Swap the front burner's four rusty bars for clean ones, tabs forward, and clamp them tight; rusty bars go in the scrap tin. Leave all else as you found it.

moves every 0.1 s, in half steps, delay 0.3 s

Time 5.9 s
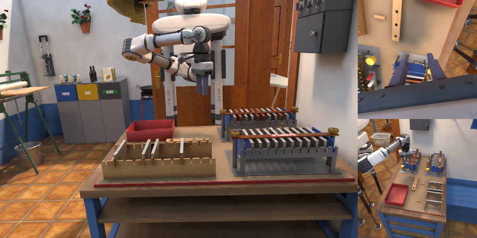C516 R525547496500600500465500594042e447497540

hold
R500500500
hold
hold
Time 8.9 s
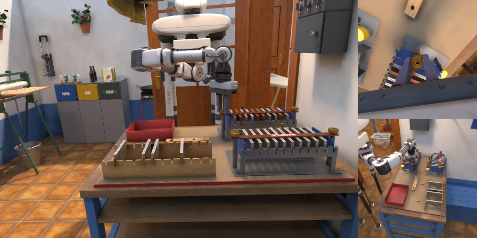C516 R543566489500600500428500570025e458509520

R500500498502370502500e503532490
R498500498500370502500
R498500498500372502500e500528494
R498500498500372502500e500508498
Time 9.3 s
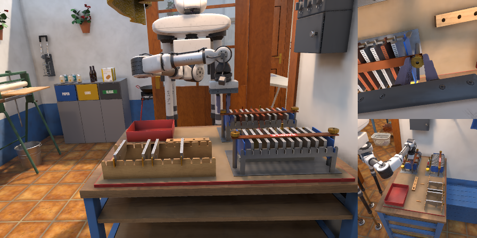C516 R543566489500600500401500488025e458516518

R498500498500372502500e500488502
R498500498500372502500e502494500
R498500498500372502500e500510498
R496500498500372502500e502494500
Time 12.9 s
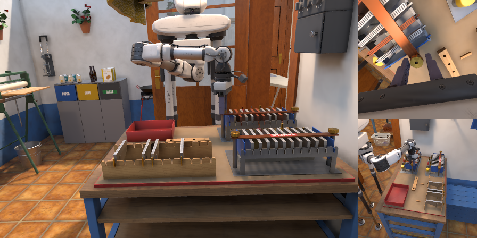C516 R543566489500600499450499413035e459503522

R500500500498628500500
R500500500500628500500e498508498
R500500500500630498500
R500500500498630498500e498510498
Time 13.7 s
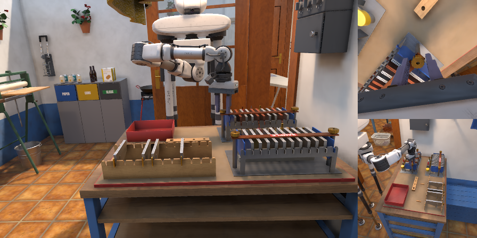C516 R543566489500600500426500567035e459503522

hold
hold
hold
hold
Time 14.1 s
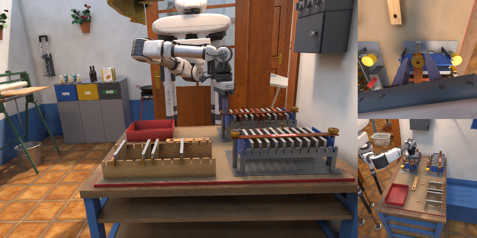C516 R543566489499600500484500599027e460499523

hold
R500500498500500498500
hold
hold
R500500498500450500500
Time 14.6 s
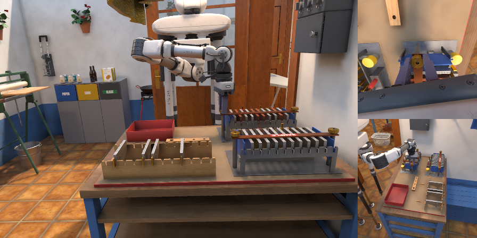C516 R543566489499600500485500599025e460498523

R500500498500400500500e495534490
R500500498500372500500
R500500498500370500500e493540490
R500500498502370502500
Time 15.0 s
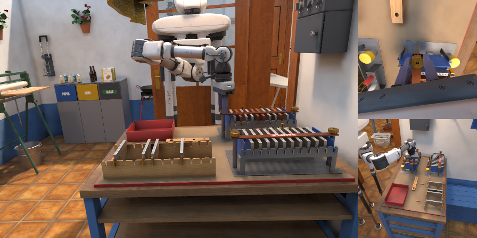C516 R543566489500600500465500594025e459500523

R500500498502372502500
R500500498502372502500e501536488
R500500498502372502500
R498500498500372502500e501530492
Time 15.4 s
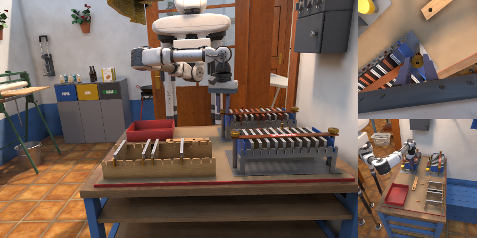C516 R543566489500600500405500532025e458508521

R498500498500370502500
R498500498500370502500e502528492
R498500498500372502500
R498500498500372502500e504516494
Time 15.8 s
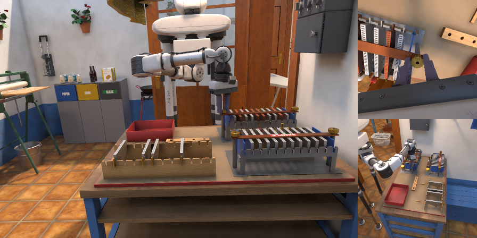C516 R543566489500600500415500447025e458516519

R498500498500372502500e500488502
R496500498500372502500e502484502
R496500498500372502500
R496500496500372504500e502496498
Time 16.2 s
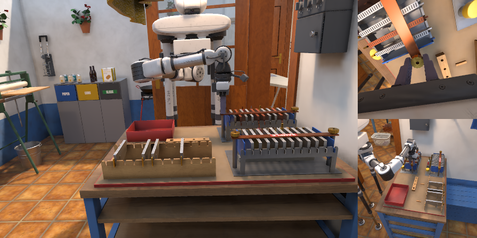C516 R543566489501600500489500401025e458522517

R498500496500372502500e502488500
R498500496500372502500e504494498
R498500496500372502500e502512496
R498500496500372502500e498492502
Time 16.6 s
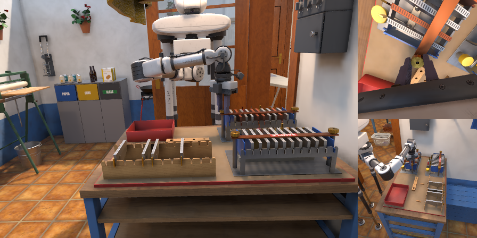C516 R543565490500600500570500429025e458521518

R498500496500370502500e500486502
R498500496500370502500
R498500496500380502510e506520492
R498500496500422502500
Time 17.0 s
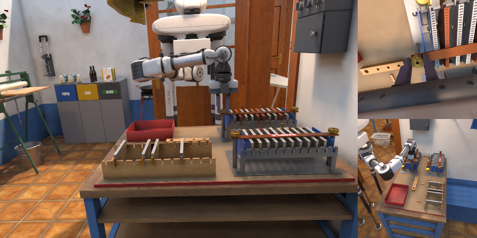C516 R543565490500600500600499509025e458521518

hold
R500500498500494500500
R502500500500508500500
R502500500498548500500e500486502
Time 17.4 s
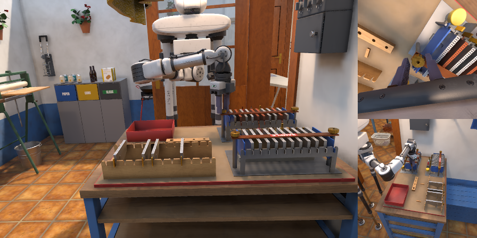C516 R543565489500600500572500570035e458523517

R500500502498594500500
R500498500498622500500e496470508
R500500500500628498500
R500500500500630498500e499468508
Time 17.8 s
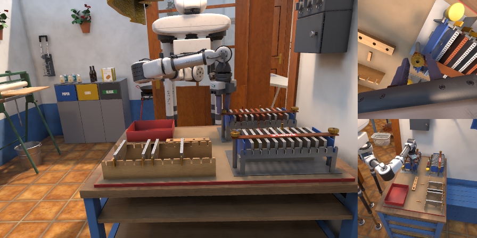C516 R543565489500600499584500554035e459522517

R500500500500630500500e495464510
R500500500500628500500
R500500500498628500500e499464510
R500500500498628500500
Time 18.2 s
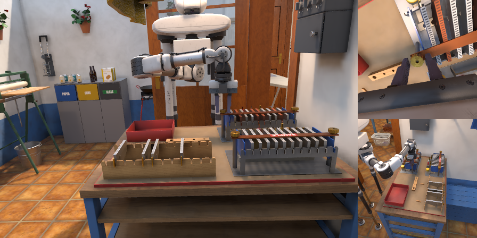C516 R543565489500600500595500469035e458517518

R500498500498628498500e503458512
R500500500500628498500
R500500500500628498500e505458512
R500500500500628500500e500488504
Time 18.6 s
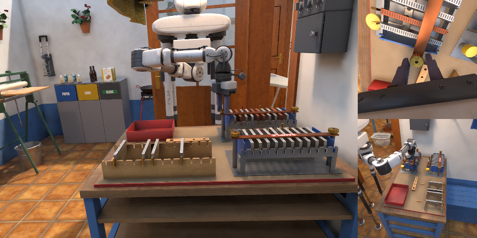C516 R543565489499600499536500407035e458509520

R500500500500628500500
R500500500500628498500e502500500
R500500500498630500500e498498502
R500500500498630500500
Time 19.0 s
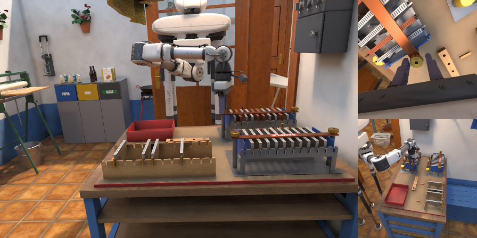C516 R543565489500600500451500413035e459503522

R500500500498628500500e498508498
R500500500500628498500
R500500502500628498500e498504500
R500500500498628500500e498496502
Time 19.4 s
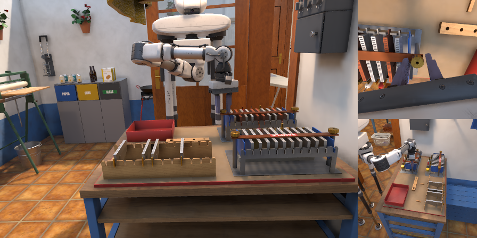C516 R543565489500600500401499484035e459502522

R500500500498628500500
R500500500498628498500e498504500
R500500500500622498465
R500500500500580500500
